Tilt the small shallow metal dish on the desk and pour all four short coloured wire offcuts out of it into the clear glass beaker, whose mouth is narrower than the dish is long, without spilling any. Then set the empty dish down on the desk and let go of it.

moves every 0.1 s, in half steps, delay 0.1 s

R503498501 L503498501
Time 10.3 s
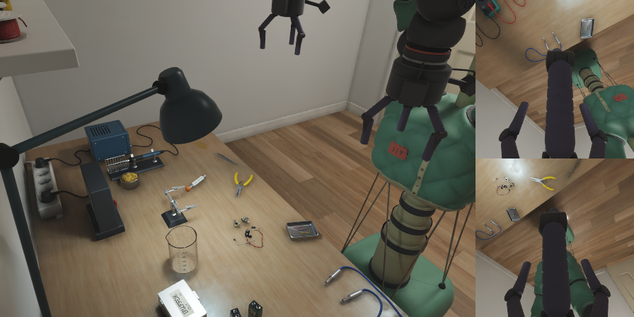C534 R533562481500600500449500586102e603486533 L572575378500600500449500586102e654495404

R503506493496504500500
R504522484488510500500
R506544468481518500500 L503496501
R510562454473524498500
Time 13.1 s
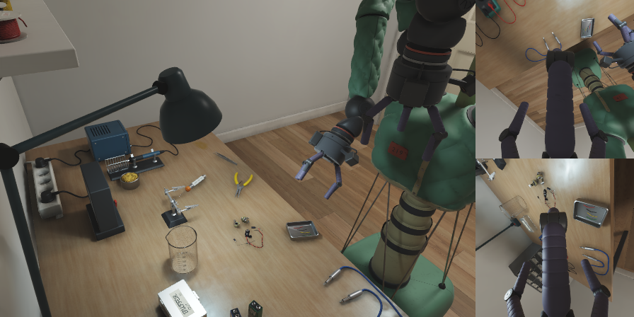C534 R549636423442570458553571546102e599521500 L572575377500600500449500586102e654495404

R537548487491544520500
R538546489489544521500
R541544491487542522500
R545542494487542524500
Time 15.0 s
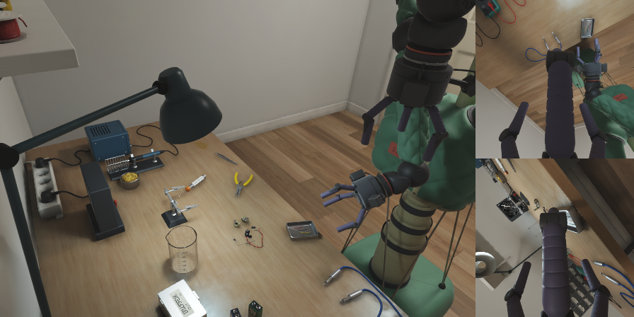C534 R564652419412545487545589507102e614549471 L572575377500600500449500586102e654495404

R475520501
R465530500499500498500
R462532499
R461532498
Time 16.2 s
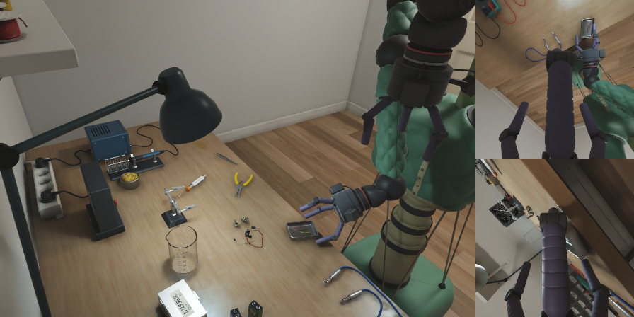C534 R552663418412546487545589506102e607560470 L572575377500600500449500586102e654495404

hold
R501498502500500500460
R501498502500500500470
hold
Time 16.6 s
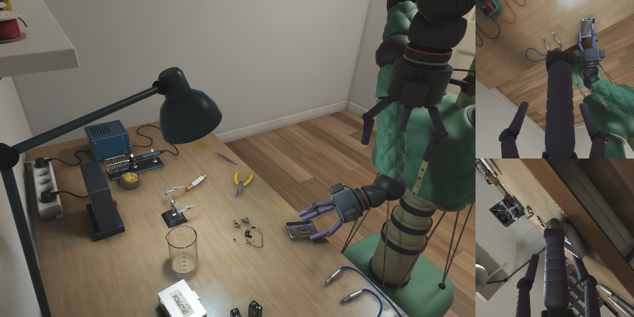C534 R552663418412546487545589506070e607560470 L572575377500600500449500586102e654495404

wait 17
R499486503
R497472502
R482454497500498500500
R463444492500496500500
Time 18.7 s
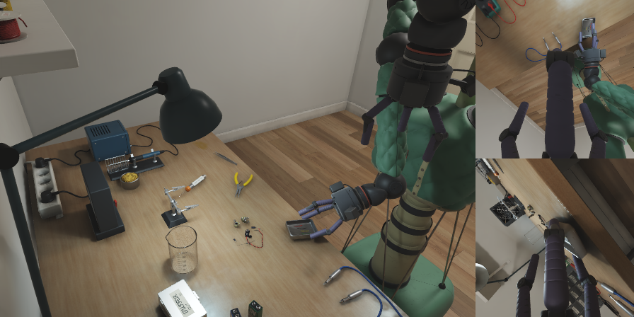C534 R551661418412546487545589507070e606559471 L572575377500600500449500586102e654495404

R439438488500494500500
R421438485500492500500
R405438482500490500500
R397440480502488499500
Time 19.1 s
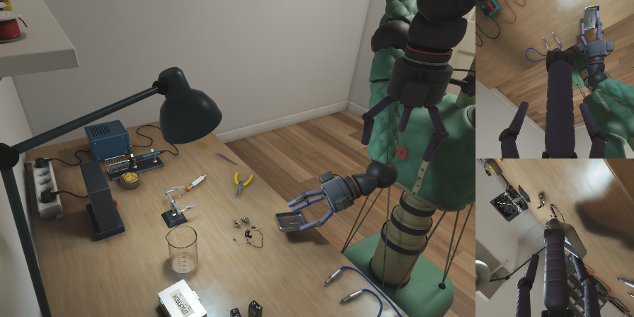C534 R541651415413546484545589508070e603552474 L572575377500600500449500586102e654495404

R389440478511484496500
R383442477519480493500
R380442475524476490500
R378446476527474491500
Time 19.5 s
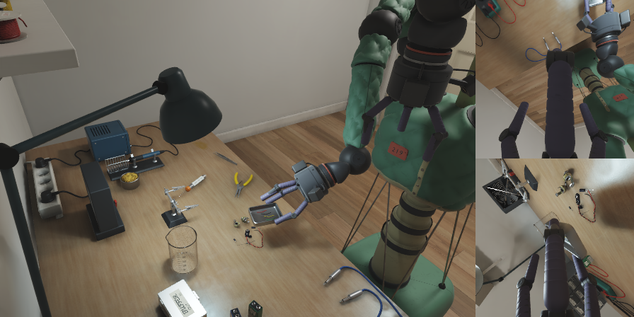C534 R522642411416550479546587519070e595547478 L572575377500600500449500586102e654495404

R380448475529474490500
R380452475530472491500
R384456474529470494500
R388462477530468496500
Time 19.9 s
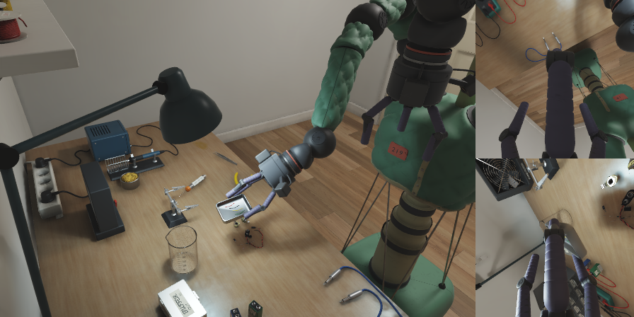C534 R501634406422558476547579541070e585543480 L572575377500600500449500586102e654495404

R398472478529468499500
R406480480529468499500
R421492482526470501500
R436498487522474501500
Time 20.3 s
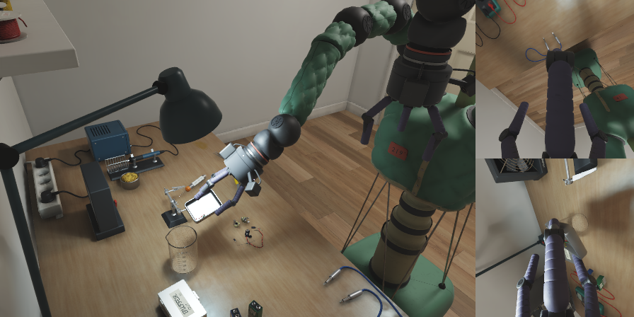C534 R483630402428564473539569562070e576545478 L572575377500600500449500586102e654495404

R463502492
hold
R498498501
R502496503
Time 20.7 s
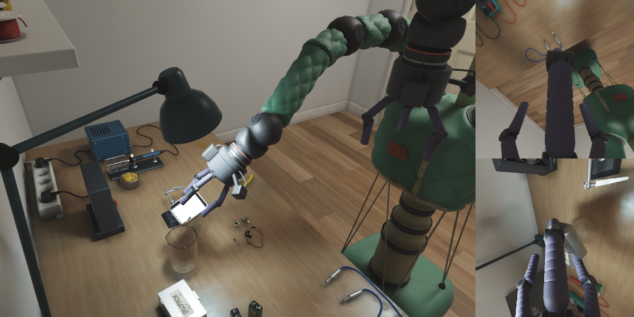C534 R476631401431566472532564570070e572551476 L572575377500600500449500586102e654495404

hold
hold
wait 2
R508496505
hold
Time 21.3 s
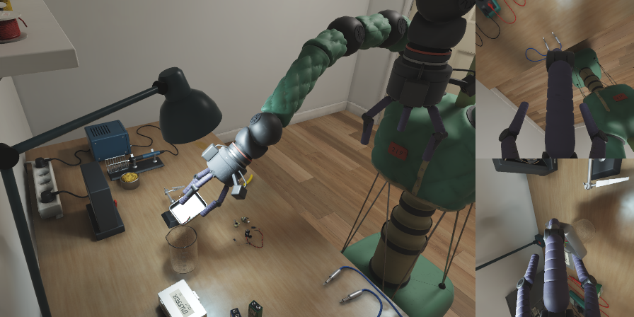C534 R476631401431566472532564570070e572551476 L572575377500600500449500586102e654495404

hold
hold
hold
hold
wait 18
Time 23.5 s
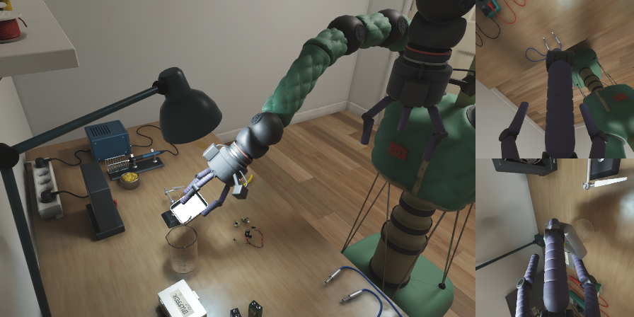C534 R476631401431566472532564570070e572550476 L572575377500600500449500586102e654495404

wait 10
R500496500507492500500
R498496497515486502500
R499496494525478503500
R498494492531472505500
R498494489533468508500
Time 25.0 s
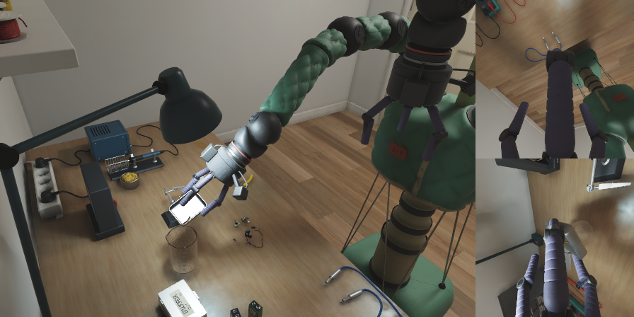C534 R476631400432567472528560575070e571551475 L572575377500600500449500586102e654495404

R497496488533466508500
R500500488532466511500
R500500488533466513500
R501502490533466515500
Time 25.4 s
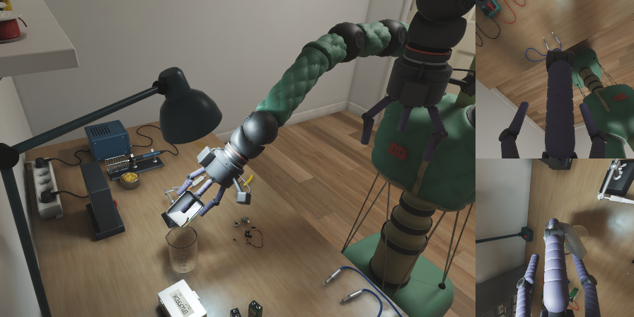C534 R475631398434570473509543590070e572555473 L572575377500600500449500586102e654495404

R501502490531466516500
R504506491529466517500
R504506491530466519500
R504506491529466520500
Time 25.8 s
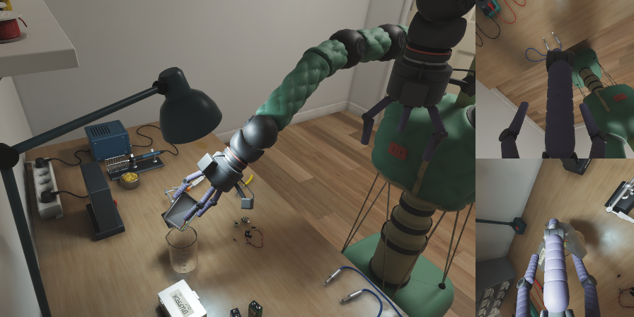C534 R474632396434570473487525596070e572558471 L572575377500600500449500586102e654495404

R501504490530468522500
R501504490528470523500
R503506489527470526500
R504506491526470528500
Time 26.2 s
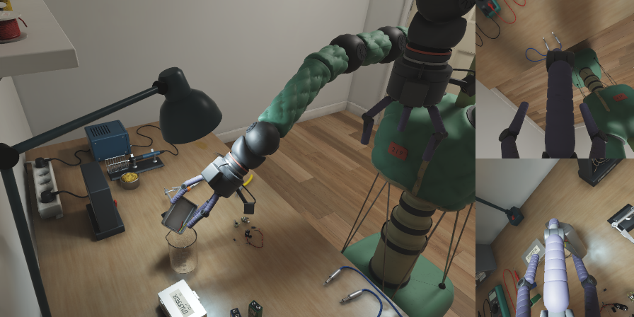C534 R474633393431566472466505594070e573561470 L572575377500600500449500586102e654495404

R505504492526472531500
R508502493526474531500
R510502494524474532500
R514504496525476534500
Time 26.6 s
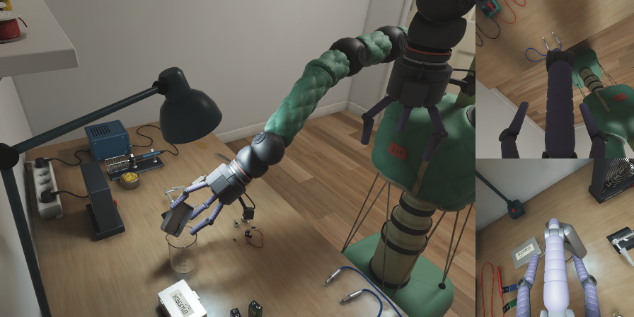C534 R474635391425559469452483586070e574562469 L572575377500600500449500586102e654495404

R515504498524478537500
R516504500523480538500
R515504498521482539500
R517506497522482540500
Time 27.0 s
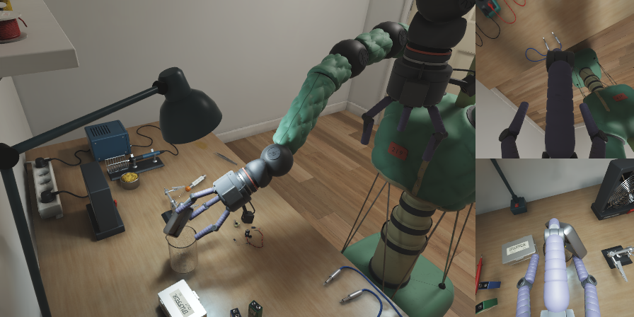C534 R476636390418547467447461575070e575564469 L572575377500600500449500586102e654495404

R515508498520484541500
R515508498517488536500
R512506500514492531500
hold
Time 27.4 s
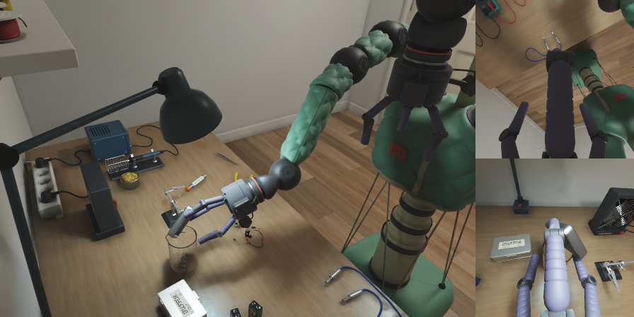C534 R478638389413532464451440564070e576569469 L572575377500600500449500586102e654495404

R507500503503498510500
R504496502
R502496503
hold
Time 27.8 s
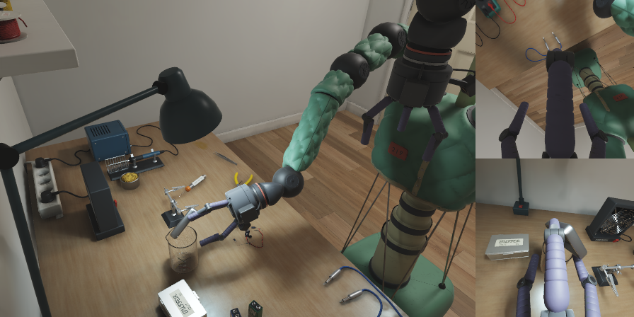C534 R479639389411526463456434561070e577572469 L572575377500600500449500586102e654495404

hold
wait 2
R499494503
hold
hold
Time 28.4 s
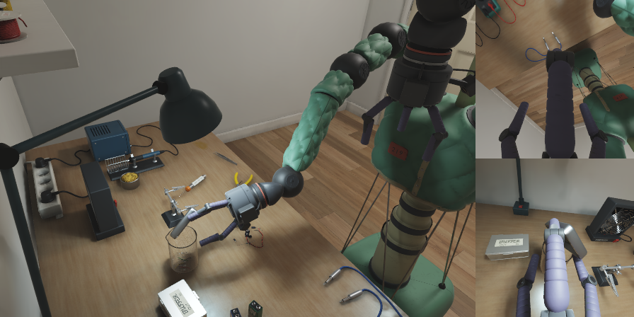C534 R479639389411526463456434561070e577572469 L572575377500600500449500586102e654495404

hold
hold
R502496503
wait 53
R510490505492504498500
R520484509484508496500
R530478515472512491500
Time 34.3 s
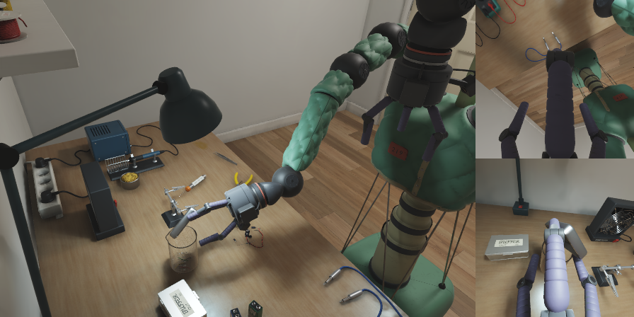C534 R479639389411526463456435562070e577572469 L572575377500600500449500586102e654495404

R536478518465516488500
R543478521461518486500
R548480522460520487500
R551482523460520487500
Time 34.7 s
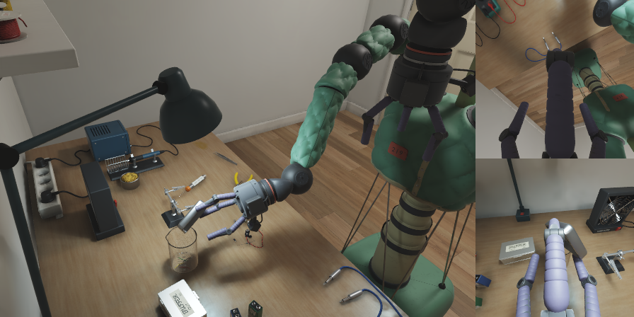C534 R485636392409525466458450576070e578565469 L572575377500600500449500586102e654495404

R553486522460520487500
R554492524458520485500
R554498524458518485500
R554502524458518485500
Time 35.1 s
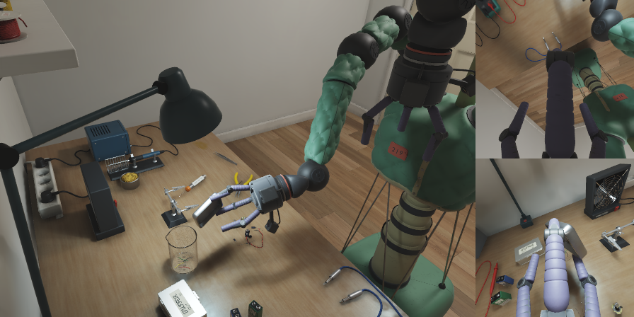C534 R493634395408525471465474590070e581559469 L572575377500600500449500586102e654495404

R552506525460520487500
R554508524460520487500
R554510524460520487500
R554512524460520487500
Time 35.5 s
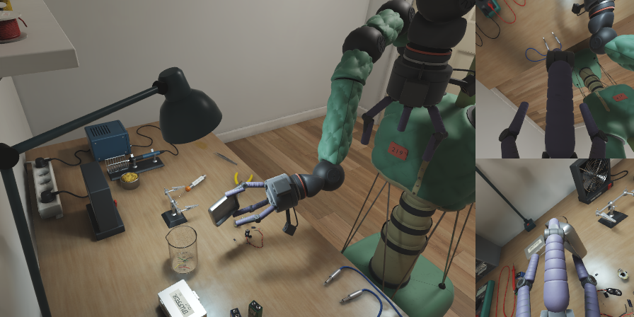C534 R503635399407526475474499597070e584555469 L572575377500600500449500586102e654495404

R554514524460520487500
R554516524460520487500
R554518524458520485500
R551518523457520486500
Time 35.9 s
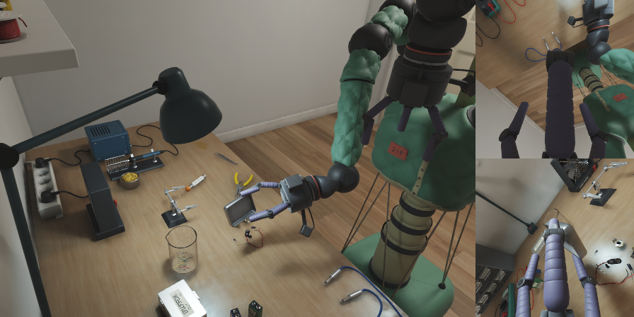C534 R512638402406528479486524596070e587554468 L572575377500600500449500586102e654495404

R553520522458518485500
R553520522460518487500
R551520523460520487500
R551520523460520487500
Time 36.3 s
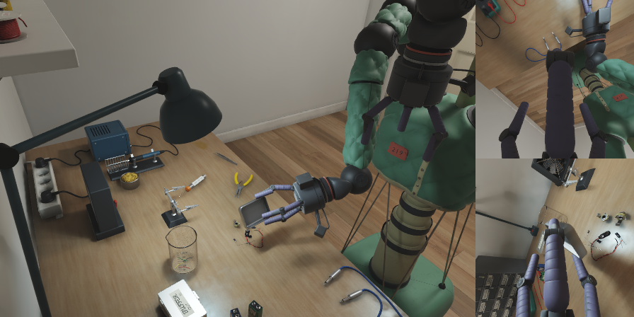C534 R521642406406531482499548588070e590553467 L572575377500600500449500586102e654495404

R553522522460520487500
R552522520460518487500
R550522521458520485500
R550522521458520485500
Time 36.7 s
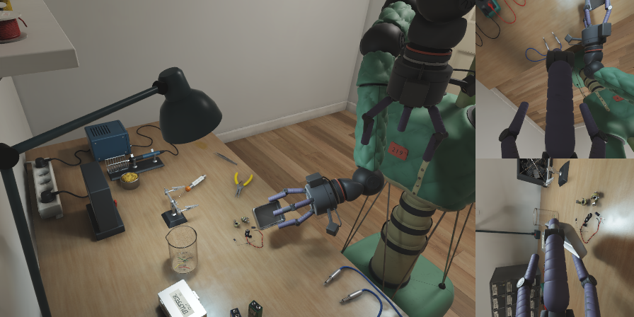C534 R530646409407534486513567573070e594553466 L572575377500600500449500586102e654495404

R548524522458520485500
R547524520460518487500
R545524520460518487500
R544524518460518487500
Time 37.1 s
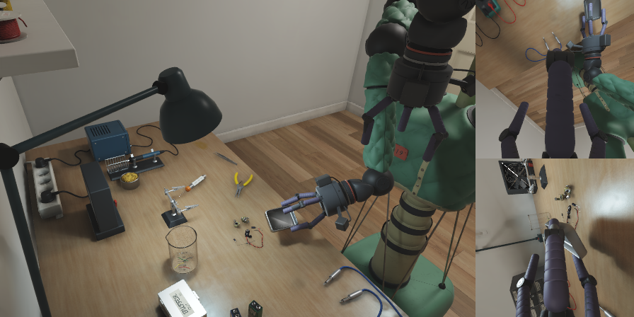C534 R538650412408538487527581552070e597553466 L572575377500600500449500586102e654495404

R541526517458520485500
R538526517458520485500
R534526514460520487500
R529526513465516488500
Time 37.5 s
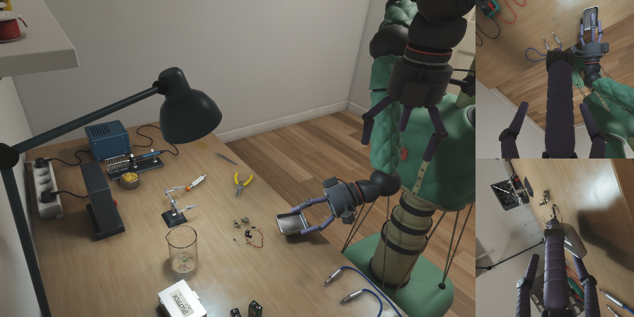C534 R545655415410542488538588527070e600553466 L572575377500600500449500586102e654495404

R522526510470514490500e510518505
R514524508
R507522503489504497500
R504518502
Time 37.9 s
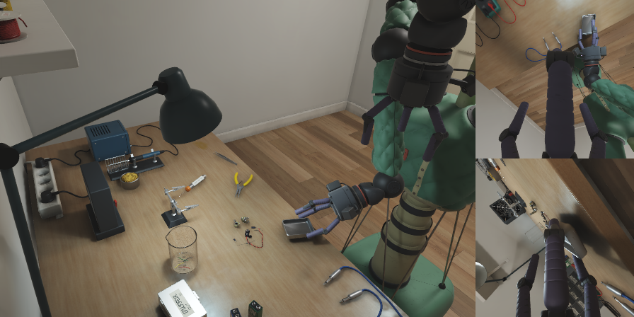C534 R549660416412546487545589508070e602556466 L572575377500600500449500586102e654495404

R501514502
hold
hold
R499500503500500500500
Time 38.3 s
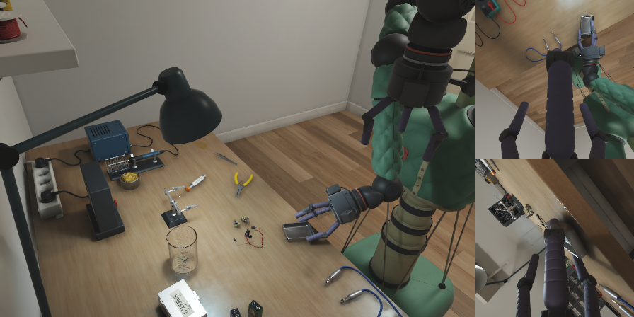C534 R549663416412545487545589506070e602559466 L572575377500600500449500586102e654495404

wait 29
R502498503
hold
R502498503500500500532
hold
hold
hold
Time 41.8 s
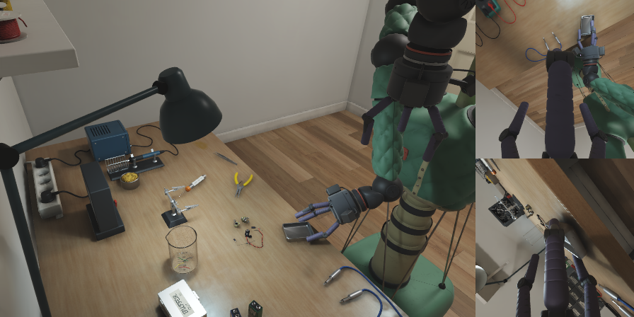C534 R549663416412545487545589506070e602559466 L572575377500600500449500586102e654495404

hold
hold
hold
R507484503
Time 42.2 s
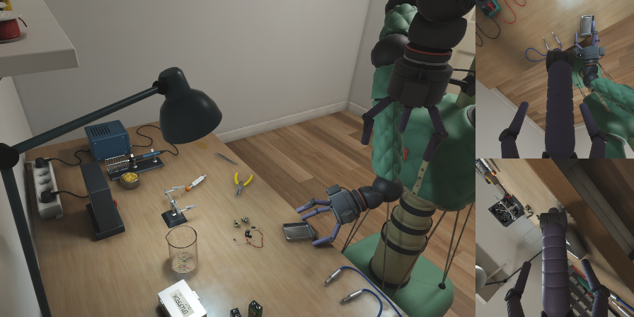C534 R549663416412545487545589506102e602559466 L572575377500600500449500586102e654495404

R515464505
R532434506
R547406509
R556394511
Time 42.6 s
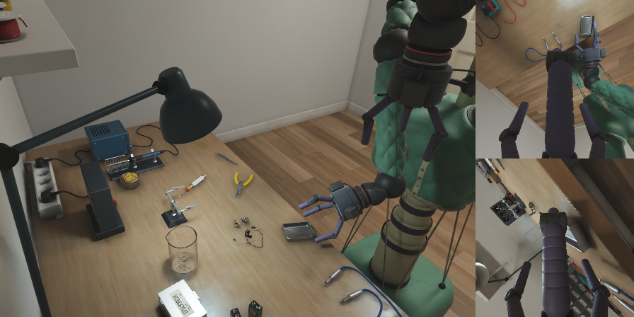C534 R551659417412545487545589506102e603554466 L572575377500600500449500586102e654495404

R556398511
R543426509
R525456506
hold
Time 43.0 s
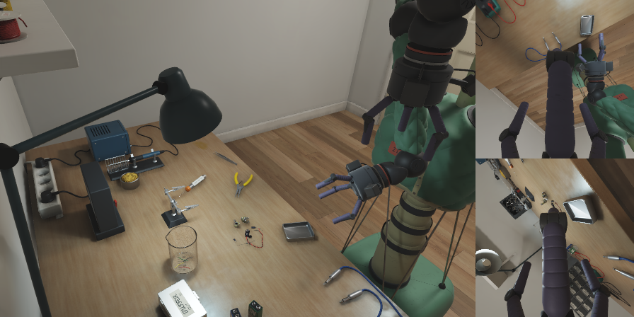C534 R560643418412545487545589506102e610539469 L573575377500600500449500586102e654495404

hold
hold
hold
hold
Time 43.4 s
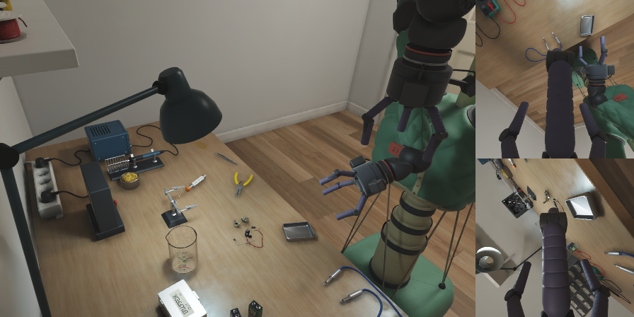C534 R561641418412545487545589506102e611537469 L572575377500600500449500586102e654495404

hold
hold
hold
hold
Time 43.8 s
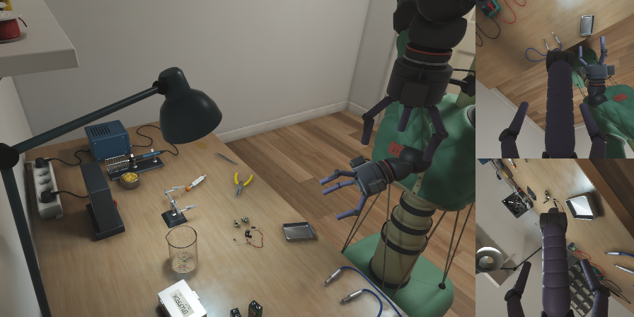C534 R562641418412545487545589506102e611537469 L572575377500600500449500586102e654495404

hold
hold
hold
hold
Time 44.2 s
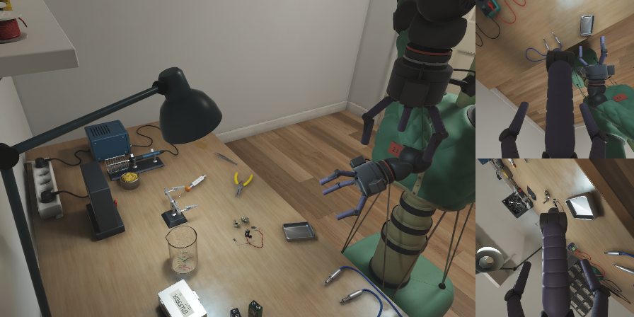C534 R562641418412545487545589506102e611537469 L572575377500600500449500586102e654495404

done
